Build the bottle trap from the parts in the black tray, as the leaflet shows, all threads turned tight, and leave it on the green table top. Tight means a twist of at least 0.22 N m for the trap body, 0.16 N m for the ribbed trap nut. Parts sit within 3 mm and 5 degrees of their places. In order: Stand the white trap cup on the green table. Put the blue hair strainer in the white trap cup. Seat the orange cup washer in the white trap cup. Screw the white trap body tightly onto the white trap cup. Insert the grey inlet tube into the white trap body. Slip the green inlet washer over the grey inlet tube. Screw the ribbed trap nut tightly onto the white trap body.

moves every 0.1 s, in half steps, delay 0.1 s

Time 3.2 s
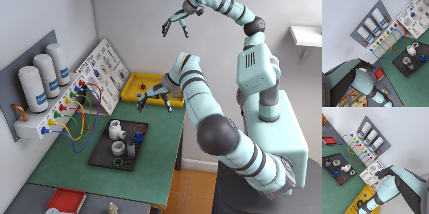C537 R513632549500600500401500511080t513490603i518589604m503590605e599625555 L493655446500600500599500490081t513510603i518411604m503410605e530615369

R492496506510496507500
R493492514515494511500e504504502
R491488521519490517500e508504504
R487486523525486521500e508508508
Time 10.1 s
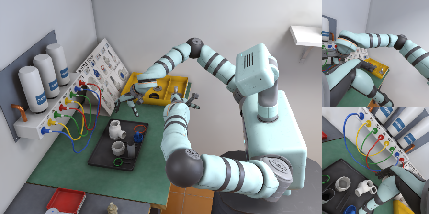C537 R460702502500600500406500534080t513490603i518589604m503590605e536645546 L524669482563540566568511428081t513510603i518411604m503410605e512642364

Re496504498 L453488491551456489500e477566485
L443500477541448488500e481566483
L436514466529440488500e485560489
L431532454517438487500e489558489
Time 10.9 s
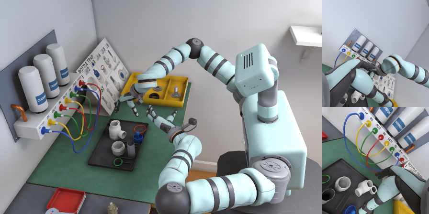C537 R460702502500600500406500534080t513490603i518589604m503590605e536645546 L496679468493504600599515507081t513510603i518411604m503410605e507665358

L474570437481454479500e500538494
L485566441481462481500e502536494
L493556448481468483500e500526494
L500548456483474483500e500522496
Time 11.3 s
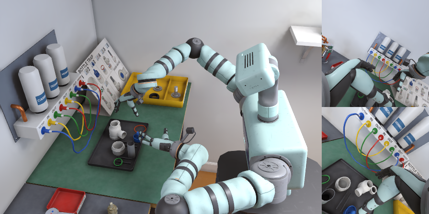C537 R460702502500600500406500534080t513490603i518589604m503590605e536646546 L490694454464520591593504536081t513510603i518411604m503410605e508672356

L502536468487482487500e500516496
L503522478492488492500e500510498
L503510488494494496500e500506498
L504502496498498498500
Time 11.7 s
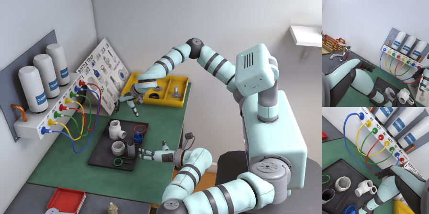C537 R460702502500600500406500534080t513490603i518589604m503590605e536646546 L490702447455531584588500547081t513510603i518411604m503410605e508674355

hold
hold
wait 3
L504494500
hold
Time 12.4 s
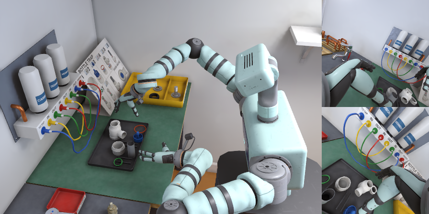C537 R460702502500600500406500534080t513490603i518589604m503590605e536646546 L490702447455532583588500548081t513510603i518411604m503410605e508674355

hold
R500486496500498500500t500501501i500499501m500498500 L506508496t500499500i500501500m500502500
R496480492500494500500i500499500m500499500 L507524490t500497501i500502501m500501500
R485504483502486500500t500509503i500494502m500497501 L513548481t500487503i500508502m500505500
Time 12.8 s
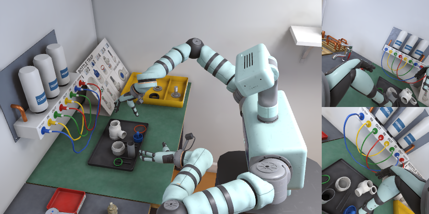C537 R460700501500600499406501533080t513490603i518588605m503589605e535645545 L491704446455532583588500548081t513510603i518412604m503411605e508676355

R472536471502476500500t500503501i500498500m500498500 L517570473t500498501i500502501m500503500
R462572464500470500500t500507502i500499500 L518590467e519562475
R460594462500468502500t500512502i500496501m500497500 L520600465e525566475
R466604466500472502500t500519502i500493502m500495501 L518594471e525562479
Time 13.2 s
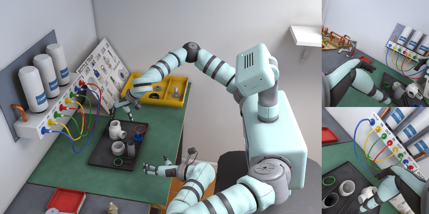C537 R453711495501600501401501515075t513496605i518581607m503586605e528654541 L494721440455531583588500548079t513506605i518414605m503414605e512690350

R474600473498478502500t500514501i500495501 L517578477e521550485
R485578485498486502500t500489498i500507498m500500499 L511554485
R496554492500494502500i500508498m500502499 L508534492
R500532498500498502500 L504516496
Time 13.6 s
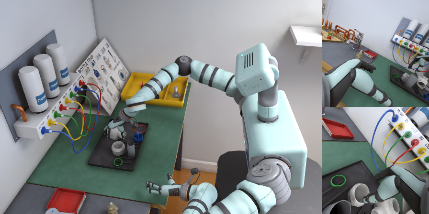C537 R447731490500600500400500501065t513504607i518580607m503583606e524666538 L496737436455531584588500548080t513507604i518414605m503414605e516699347

R502514500 L502506500
hold
R502498500 L502498500
hold
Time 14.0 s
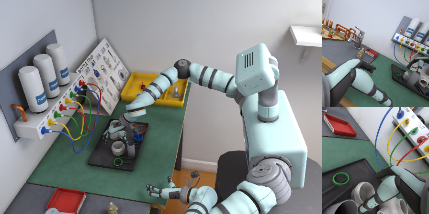C537 R447735489500600500400500500078t513494605i518584606m503585605e524667537 L496739435455531583588500548080t513507604i518414605m503414605e516699347

hold
hold
hold
R502496502
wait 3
R504512502t500505500i500496500m500494500
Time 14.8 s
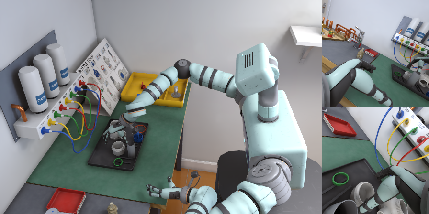C537 R447735490500600500400500500078t513494605i518584606m503585605e524667538 L496739435455532583588500548080t513507604i518414605m503414605e516699347

R506528504500500498500t500511500i500490500m500489500
R506528502t500511500i500490500m500488500
R504520502t500510499i500491499m500488500
R502508500t500510500i500491500m500488500
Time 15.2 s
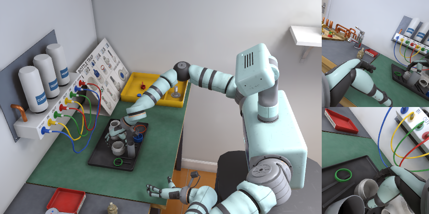C537 R448741490501600500400501500055t513505605i518573606m504572605e523670537 L496739435455532583588500548080t513507604i518414605m503414605e516699347

Rt500511500i500489500m500493500
Rt500499500i500495500m500495500
Rt500501500i500501500m500499500
Rt501513499i500494499m500495499
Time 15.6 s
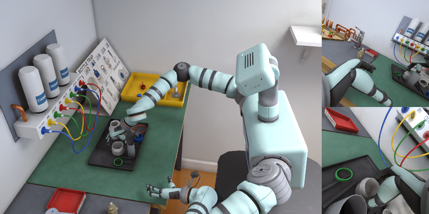C537 R448741490500600500400500500049t513506605i518568606m503568606e523671537 L496739435455532583588500548080t513507604i518414605m503414605e516699347

Rt502528496i500486498m500492498
Rt502535492i500480496m500488497
hold
Rt502534491i499479495m501486496
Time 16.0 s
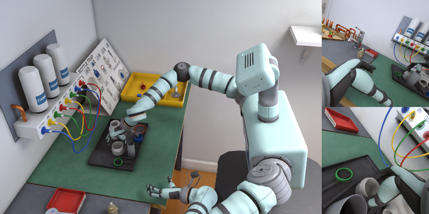C537 R448741490500600500400500500046t513509605i518567605m503569606e523671537 L496739435455532583588500548080t513507604i518414605m503414605e516699347

hold
Rm501485496
hold
R502496500
R502478500
R502452500
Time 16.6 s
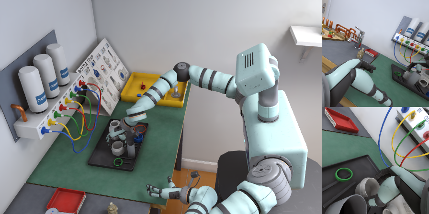C537 R448740490501600500400501500046t512509605i518567605m503569606e523670537 L496739435455532583588500548080t513507604i518414605m503414605e516699347

R504422500
R506404498
R517410487
R533424474
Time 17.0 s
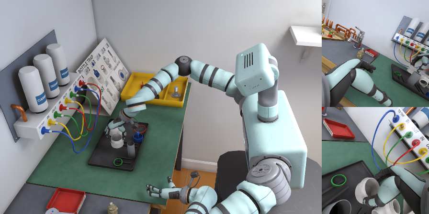C537 R448723490500600500400500500046t512509605i518567605m503569606e526659539 L496739435455531583588500548080t513507604i518414605m503414605e516699347

R555450451
R574476432
R586502423
R590524421t503533492i499480496e485504475
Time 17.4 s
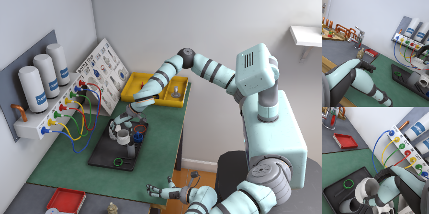C537 R461715478500600500400500500046t512509605i518567605m503569606e526652537 L496739435455532583588500548080t513507604i518414605m503414605e516699347

R586544423
R578556430
R567566442
R554572455
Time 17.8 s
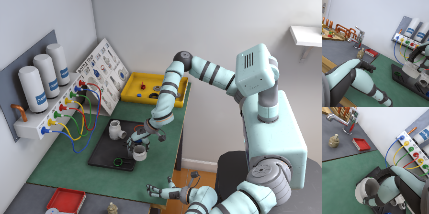C537 R479726462500600501400500500046t512509605i518567605m503569606e521657528 L496739435455532583588500548080t513507604i518414605m503414605e516699347

R534562472
R517548489
R506532498
R504520500
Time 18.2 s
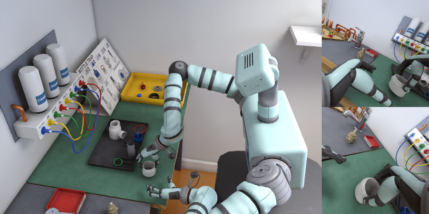C537 R485739456501600501400501500046t512509605i518567605m503569606e518664523 L496739435455532583588500548080t513507604i518414605m503414605e516699347

R502510500
R502506500
hold
hold
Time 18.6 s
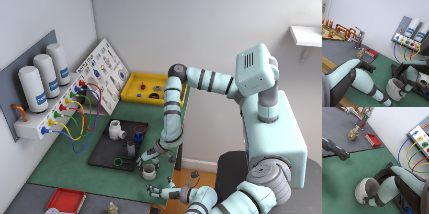C537 R485742456500600501400500500046t512509605i518567605m503569606e518665522 L496739435455531583588500548080t513507604i518414605m503414605e516699347

hold
R502500502t502517498i499490499m501493499
Rt500501500i500500501m500500501
R502498502t500499500i500501500m500501500
Rt500498500i500501500m500502500
Rt500498500i500502500m500503500
R502496502t500498500i500503500m500504500
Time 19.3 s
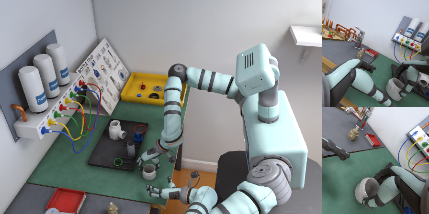C537 R485742456501600501400501500050t513506605i518569606m503570606e518665523 L496739435455532583588500548080t513507604i518414605m503414605e516699347

R502482502t500492500i500509500m500508500
R500462504i500511499
R495446522500504500500t500496500i500506500
R489440547500508500500i500501500
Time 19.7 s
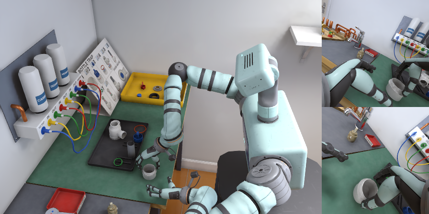C537 R485737457501600500400501501065t513500605i518578605m503577606e519660525 L496739435455531584588500548080t513507604i518414605m503414605e516699347

R480446577500512500500t500501500
R474454600500516500500t500501500m501500500
R470466612500518500500
R468476614500518502500
